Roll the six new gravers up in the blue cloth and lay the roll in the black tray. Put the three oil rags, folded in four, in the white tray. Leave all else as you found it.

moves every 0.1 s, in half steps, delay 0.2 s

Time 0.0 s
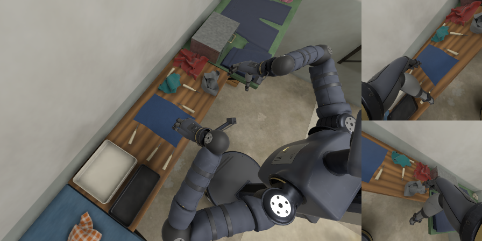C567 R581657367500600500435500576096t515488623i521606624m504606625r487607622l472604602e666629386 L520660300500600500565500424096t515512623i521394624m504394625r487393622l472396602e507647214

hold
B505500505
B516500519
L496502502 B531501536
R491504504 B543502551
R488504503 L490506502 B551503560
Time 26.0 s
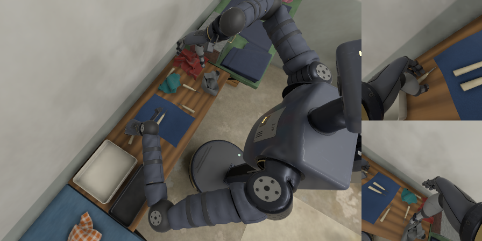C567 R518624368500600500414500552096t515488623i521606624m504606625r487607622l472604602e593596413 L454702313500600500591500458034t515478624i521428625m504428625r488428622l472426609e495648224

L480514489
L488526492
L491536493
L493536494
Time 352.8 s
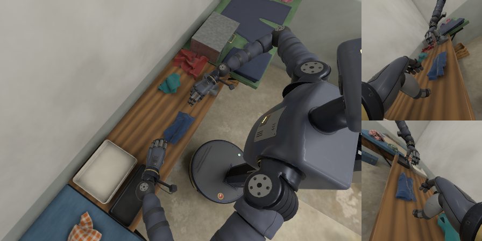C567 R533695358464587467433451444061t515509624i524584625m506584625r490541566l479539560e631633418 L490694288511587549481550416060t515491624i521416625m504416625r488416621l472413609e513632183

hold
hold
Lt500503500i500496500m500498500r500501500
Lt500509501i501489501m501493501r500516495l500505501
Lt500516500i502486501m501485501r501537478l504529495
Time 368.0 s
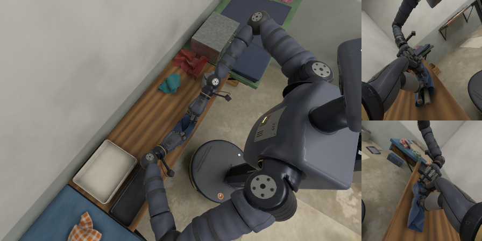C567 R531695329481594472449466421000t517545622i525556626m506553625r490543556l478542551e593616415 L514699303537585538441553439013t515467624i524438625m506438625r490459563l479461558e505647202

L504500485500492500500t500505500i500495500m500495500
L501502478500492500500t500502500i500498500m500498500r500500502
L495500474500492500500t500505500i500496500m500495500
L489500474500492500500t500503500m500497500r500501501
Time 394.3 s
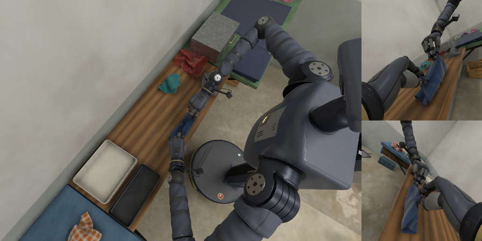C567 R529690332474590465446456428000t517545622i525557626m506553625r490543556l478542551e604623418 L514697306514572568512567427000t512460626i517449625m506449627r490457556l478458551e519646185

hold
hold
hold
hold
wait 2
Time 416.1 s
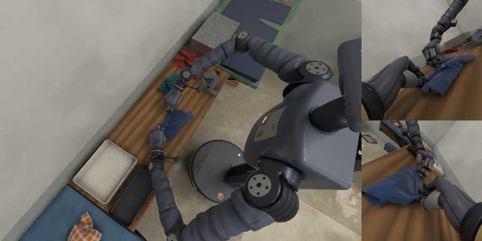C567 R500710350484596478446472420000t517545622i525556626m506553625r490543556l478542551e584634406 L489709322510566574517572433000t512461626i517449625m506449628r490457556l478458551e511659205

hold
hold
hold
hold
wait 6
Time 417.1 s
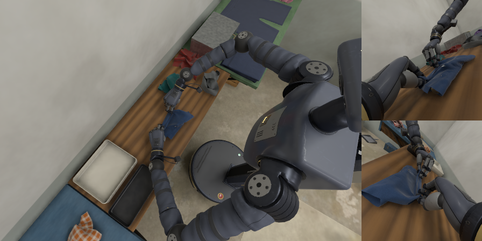C567 R500710350484596478446472420000t517545622i525556626m506553625r490543556l478542551e584634406 L489709322510566574517572433000t512461626i517449625m506449628r490457556l478458551e511659205

hold
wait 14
R501500502t500515494 L499498498498500501500t506471489i502515494m498515491r500500501
R500500504t499507497i498493497m500496497r500500503l501499502 L498498501t505480493i504510496m499509494r500501504l501501503
R501498506t498495501i499500499m501503499r500499504l501498505 L494498502497500499500t503498497i505499499m500494499r500502508
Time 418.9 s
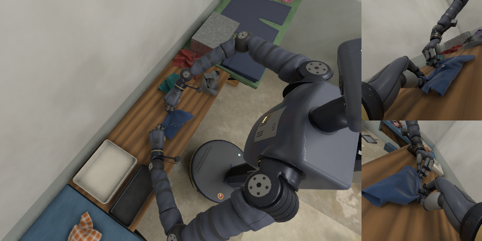C567 R500710350484596478446472420000t517545622i525556626m506553625r490543556l478542551e584634406 L489709322510567574517572433000t512461626i517450625m507449628r490457556l478458551e511659205

R502498506t498490502i499502500m501505500r500498508l501498508 L494498502496500500500t502498499i504498500m499499498r500502505l501502507
R502498506t498484502i499506499m501509500r500499504 L494498502496500500500t501508498i501491499m499490498l500501504
R502496506t499490501i499504500m500506501 L494498502t501504499i501493500m499497499r500500502
R502492506t499492500i500506500m500507500r500500502l500500502 L489496500497502499500t501511499i501487500m500490500r500500502l500500502
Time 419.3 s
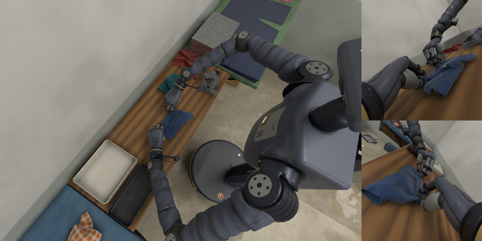C567 R500709351484596478446473420008t515536624i524559625m507559625r490541563l479539558e584634407 L487709322510569572517570431000t515461625i523447625m506445625r490459562l479461557e509658206

R502488506m500503500 L485496496496502500500t500504500i500495500m500497500
R502486506500502500500t500495500i500505500m500505500 L481496491496502500500t500509500i500492500m500492500r500500502
R505482507i500504500r500500502 L479494487496502500500t500504500i500497500m500496500r500500502l500500501
R505480507499506498500t500496500i500504500m500504500 L482492484495500498500t500506500i500494500m500494500
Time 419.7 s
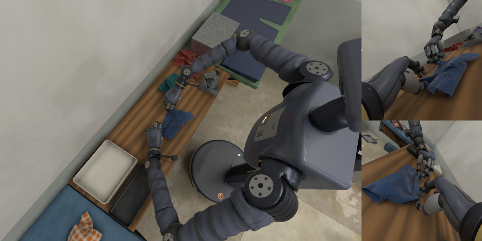C567 R500707352484596478446473421022t515528624i524565625m507565625r490541565l479539560e585632408 L484708321512570570517568429018t515470624i524436625m506437625r490459564l479461559e507655206

R507478506499510498500t500496500i500504500m500503500 L488490483493500499500m500496500
R511476504498516496500m500503500 L493484483490498498500t500505500i500496500m500496500
R514474503498524494500t500496500i500504500m500504500 L493480483490496498500t500505500i500496500m500496500
R516474502497528493500 L495478483490496498500
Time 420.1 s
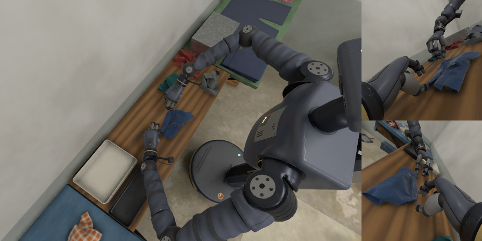C567 R502702354484596478439473426031t515524624i523570625m507570625r490541566l479539560e588627411 L481706317512574566518564425030t515475624i524430625m506430625r490459566l479461559e505649204

R516474502494530492500t500496500i500503500m500503500 L496476485488496497500t500504500i500497500m500496500
R517476499494532492500 L497478488486494497500
R516480497495532493500t500497500i500503500m500503500 L499478494486492497500t500503500i500497500m500497500
R516482497495530493500 L505478496487492495500
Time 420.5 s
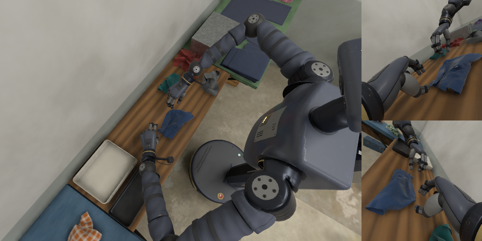C567 R506697354485596479422475443039t515520624i524574625m507574625r490541566l479539560e588613413 L480701314512580559522556420039t515480624i524426625m506426625r490459566l479461559e503641200

R519486498495528493500t500497500i500503500m500503500 L507480497487492495500t500503500i500497500m500497500
R521488498494528492500 L513482499484490494500
R520488496494530492500t501497500i500503500m500503500 L517480499482486493500t500503500i500497500m500497500
R522488495492532492500 L519480498483484492500
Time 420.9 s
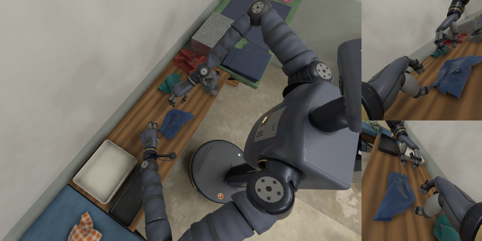C567 R510693353485596478410477464045t514517624i524577625m507577625r490541566l479539560e585599410 L482697313511585551530546417045t515483624i524423625m506423625r490459566l479461559e500632199

R522488495492532492500t500497500i500503500m500503500e496470491 L519482498483484492500t500503500i500497500m500497500
R524490494493532494500e504482498 L522482499483482490500
R524490494491530495500t500496500i500503500m500503500e504490498 L522482499483482490500t500503500i500497500m500497500
R522492495491528495500e509500505 L522484499485484489500
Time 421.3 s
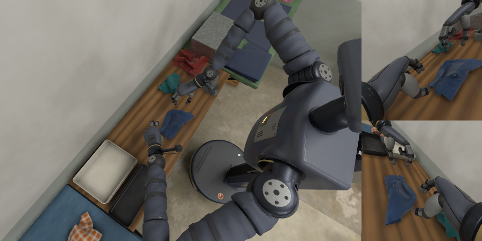C567 R515691352484596476403481489051t515514624i524580625m507580625r490541566l479539560e584592407 L486693312511590542544533417051t515486624i524420625m506420625r490459566l479461559e496621201

R520492496493526494500t500496500i500503500m500503500e512508508 L522486499485484489500t500504500i500497500m500497500
R517494495494524496500t500498500e517514514 L519488498487484490500
R515496494492520497500t500497500i500503500m500503500e517522514 L517490499490488491500t500503500i500497500m500497500
R513496494495516498500e514518512 L513492501493492494500
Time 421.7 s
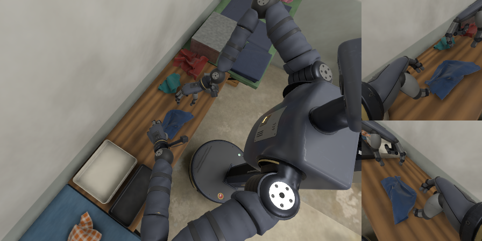C567 R519689351482595473402485512058t515510624i524583625m507583625r490541566l479539560e587593409 L491690312514594532558519421058t514490624i524417625m506417625r490459566l479461559e494614204

R509498496497510499500e510516509 L509494501494492496500
Re503508503
hold
R500500500500500500500 L500500500
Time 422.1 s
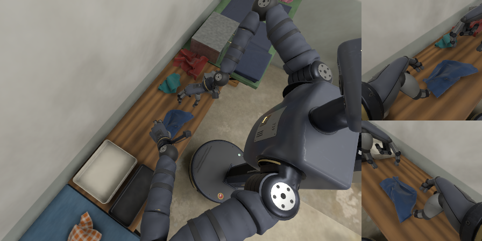C567 R521689351481594473403486519062t515509624i524585625m507585625r490541566l479539560e589597411 L493688312515594530562514423061t514491624i524415625m506415625r490459566l479461559e493612206

hold
Rt500499500i500501500m500501500 L503500501
R499504494501504497500 L507506506496502500500
R500512485504508494500t500498500i500502500m500502500e476510491 L510512509492502501500
R500518480505510491500t500499500e471520488 L512518512490502502500
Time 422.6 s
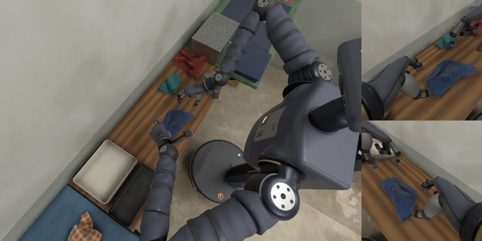C567 R521689351481594473403486519062t515508624i524585625m507585625r490541566l479539560e588596411 L493689312515594529562514423061t514491624i524415625m506415625r490459566l479461559e493612207

R501522478507512491500t500498500i500502500e468530487 L517522514490504502500
R501526478509512490500t500499500i500501500e465534485 L520524515488504503500
R501528478507510491500t500498500i500501500m500501500e466538482 L519528514488502503500
R499528478505508491500i500501500e475542487 L516528513490502502500
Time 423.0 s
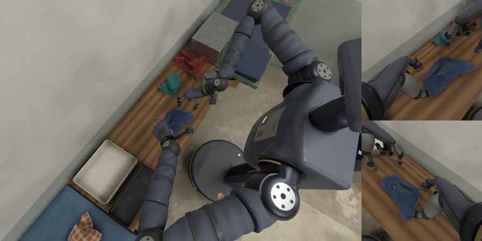C567 R521693346485597479404491527066t515507624i524587625m507587625r490541566l479539560e581603408 L496693314515597522560509420061t514491624i524415625m506415625r490459566l479461559e489612215

R499528483504508494500t500498500i500502500m500502500e486552493 L514528512492502501500t501501500i500499500
R501528487504506494500e494554496 L512528508492502501500
R502528490502504495500t500498500i500502500m500502500e499548498 L509528505494500502500m500499500
R503530492501502497500 L509528505
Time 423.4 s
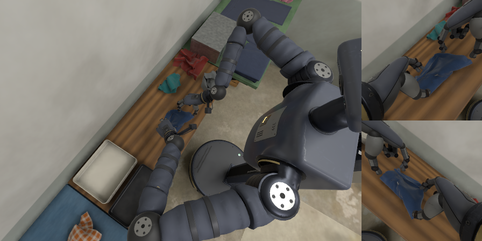C567 R522700342490598483406496533069t515505624i524589625m507588625r490541566l479539560e577613406 L500700317514598514559503419061t515491624i524415625m506415625r490459566l479461559e487615223

R501530493502502499500m500502500 L506530504498500501500t500503500i500497500m500497500
R500528496i500501500 L500530504m500497500
R501528497t500499500 L496526506
R501524497i500501500 L496522506t500504500i500496500m500496500
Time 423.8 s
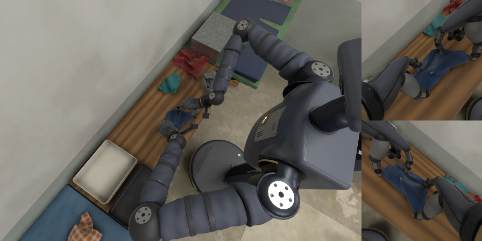C567 R522706341492599485406498535072t515503624i524590625m507590625r490541566l479539560e576620404 L501706318513599511559502419065t515493624i524413625m506413625r490459566l479461559e487620226

R502518499 L497518503
R502510499 L498510501
hold
L500500500
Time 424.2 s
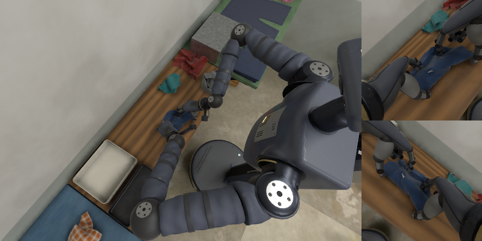C567 R522711340492599485406498534073t515503624i524591625m507591625r490541566l479539560e576624404 L500711319513599511558502419073t515497624i524409625m506409625r490459566l479461559e487623227

hold
hold
R500504500t500502500i500499500m499499500 L500504500t500499500i500502500m500502500
R500508500t500504500i500496500m499496500 L500508500t500496500i500504500m500504500
Rt501507500m500497500r500500499l500500499 Lt500493501m500502500
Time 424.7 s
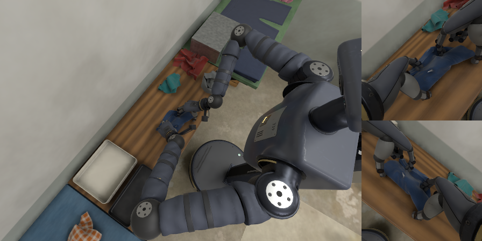C567 R522711340492599485406498535073t515503624i524591625m507591625r490541566l479539560e576624404 L500711319513598512558502419074t515497624i524409625m506409625r490459566l479461559e487623227

Rt501516500i499493500m500492500r500500497l500500497 L502506499t500497500m500503500
Rt501521499i499490500m500490499l501500497 Lt500495500i500503500
Rt500514499i500493500m500492499r500500497 Lt500494500i500504500m500504500r500500497l500500498
Rt500502500i500496500m500497500r500500497l501501497
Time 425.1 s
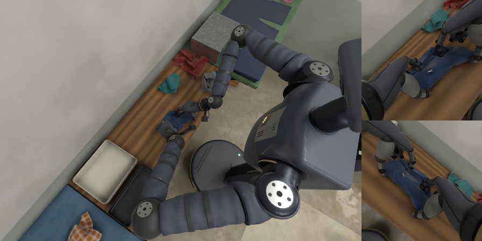C567 R522712340492598485406498534060t515511624i523586625m506586625r490541564l479539558e576624404 L500712319512598512558502419066t515493624i524412625m506411625r490459566l479461559e487624227

R498504501t499495501i500499500m500501501r500500498l500500498 Lt500491500i499504500m500505500r500500497l501500497
Rt499493501i500501500m500502501r500500501l500500501 Lt500491500i499504500m500505500r500500497
R499504503t499491501i500502500m500504501r500501503l500499503 Lt500493500i500503500m500503500l501499498
Rt499491500r500501503 Lt500496500m500502500r500500497l500500498
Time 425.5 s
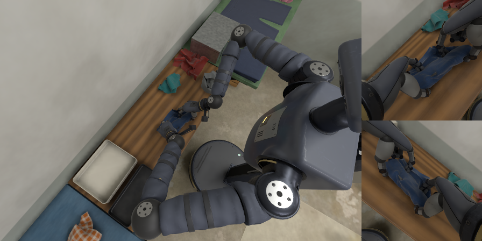C567 R522712340492598485406497535048t516519624i523582625m506580625r490541561l479540555e576624404 L500712319513598512558502419058t515489624i523417625m507415625r490459563l479461557e487623227

Rt499490500m500504500r500500502l500500502 Lr499499498l500499498
Rt499491500m500504500 Lt500498500r500499500l499500500
Rt499492500r500499501l500500501 Lr500500502l500500501
Rr500499501 Lt500499500r500500503l500501502
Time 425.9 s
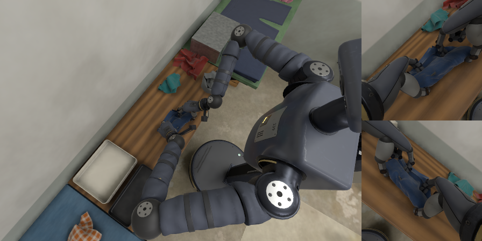C567 R522712340492598485406498534057t515512624i523584625m506583625r490541565l479539559e576624404 L500712319513598512558502419054t515487624i524418625m507417624r490459560l479460554e487623227

Rt500502500i500499500m500499500 Lm500500501
Rt500510499i500496500m500496500r500500499l500500499 Lt499500500r500500502l500500502
R498506501t501519498i500492500m500492499r500500497l501500498 Lt500498500i500501500r500501504l501500503
Rt501527496i499488499m500488498l501500497 Lt500492499i500504500m499503500r500501502l501500502
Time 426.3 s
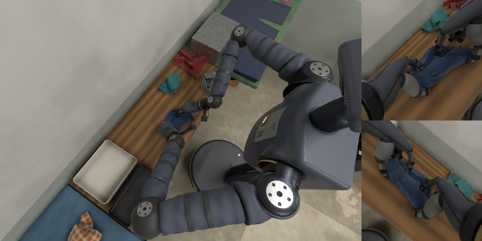C567 R522712340492599485406498534061t515509624i523584625m506585625r490540566l479539559e576624404 L500712319513598512558502419054t515487624i524418625m507417625r490459563l478461556e487623227

R497504503t501526495i499487498m499487498r500500497 Lt501483498i499508500m499507499r500500498l501500499
Rt501517496i499488498m499489499r500500497l501500497 Lt502474495i499513499m499512498
R499502503t500507499i500490499m500495500r500500497 Lt502477495i499513498m500512498r500500497l501500497
Rt500503500i500491499m500499501r500500497l500501498e495492498 Lt500488497m500508499r500500497
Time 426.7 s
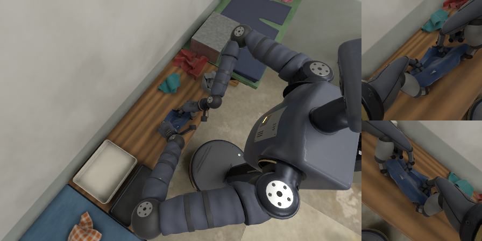C567 R521712341492599485406498535030t516530622i523577625m506572623r490540562l479539556e576624404 L500712319513598512558502419042t516478624i523422625m506421624r490460564l479461557e487624227

Rt500501500i500492499m500501501r500500499 Lt499497500i500508499m500503501l500500498
R499502498t499497501i500495500m500503502r500500502l500500501 Lt498503502i500505500m500500502r500500497l500500498
Rt499492501i500497500m500505502r499501505l500499504 Lt498504502m500499502l500500498
Rt499491501i500499500m500505502l500499503 Lm500499501r500499498l500499498
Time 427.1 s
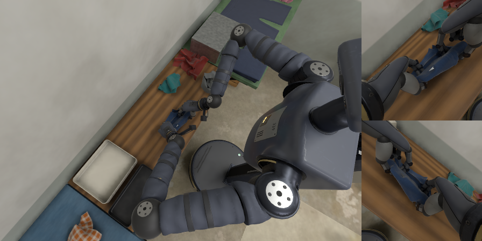C567 R521712341492599485406498535029t516529623i523576625m506569623r491540559l479540554e575623403 L500712319513598512559502419022t517467622i523428625m506431623r490460560l479460555e487624227

Rt499491501m500506502r500501503 Lt499501500l500499499
R498504501t499492501r500500502l500500502 Lt500501500i500502500m500499501r499499501l500499501
Rt500501500i500499500m500501501 Lt500502500i500501500l500500501
Rt500507499i500497500m500498500l500501501 Lt500504500i500499500m500498501r500500502l500500503
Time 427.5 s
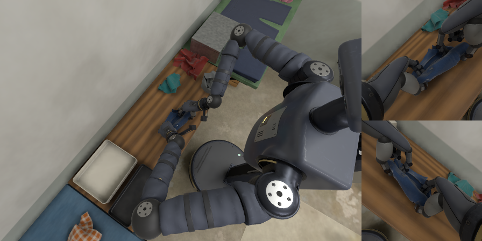C567 R521712341492599485406497535037t515521624i523575625m506572624r490541564l479539557e575623403 L500712319512598512559502419025t515471623i523431625m506431624r490459558l479460553e487624227

Rt501513498i500495499m500495499r500500497l501501498 Lt500506501i500497500m500497501r500502504l500500503
Rt501515497i500494499m500494499 Lt500506501r500501506l500500503
Rt501510498l501501497 Lt500505501m500496502
Rt500504500i500496500m500498500r500500497 Lt499505501l500500502
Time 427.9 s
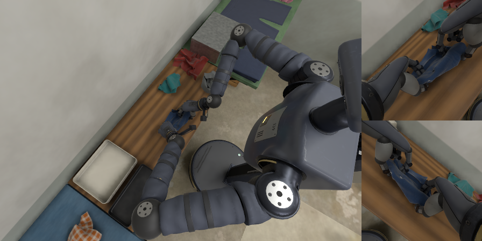C567 R521712341492599485406497534027t516529623i523572625m506569624r490541563l479540557e575623403 L500712319513598512559502419031t516475624i523429625m506430624r490461563l478459556e487624227

Rt499498501i500499500m500499501l500500498 Lt499505501m500496502
Rt499496501r500500497l500500498 Lt499505501
Rt499497501r500501498 Ll500501501
Rt500497501m500500501r500501500 Lm500496502
